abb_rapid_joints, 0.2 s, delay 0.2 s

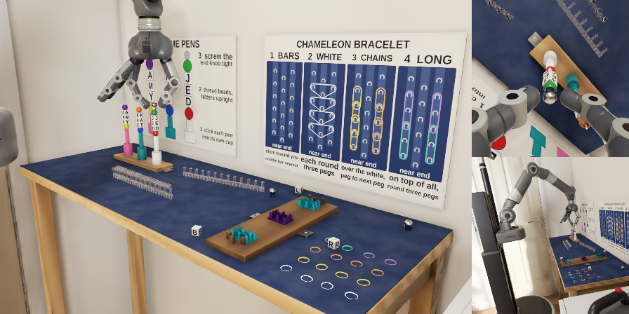R joints -3 32 12 93 -26 65 -127, 629 129 187, 1 0 -100, -61 79 0, 21, tips 0 -23 176, 30 125 157, 0 21 178, -30 125 157. Torso joints 762. Base. Camera -156 -706 336, 78 57 -26, 59 -81 0
MoveAbsJ [-3.5,32.2,12.5,93.2,-25.6,64.6,-126.6], vmax, fine, tool0;
g_MoveTo 20.7;
Set_thumb [0.0,-23.3,175.8];
Set_index [30.3,124.8,156.8];
Set_middle [0.0,20.7,178.2];
Set_ring [-30.3,124.6,157.1];
Set_torso [762.0];
Set_base [0.0,0.0,0.0];

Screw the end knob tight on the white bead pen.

MoveAbsJ [-3.5,32.4,12.5,93.4,-25.5,64.3,-126.3], vmax, fine, tool0;
g_MoveTo 8.7;
Set_thumb [0.0,-21.3,175.9];
Set_index [30.3,125.4,156.6];
Set_middle [0.0,12.2,178.3];
Set_ring [-30.3,124.1,157.3];
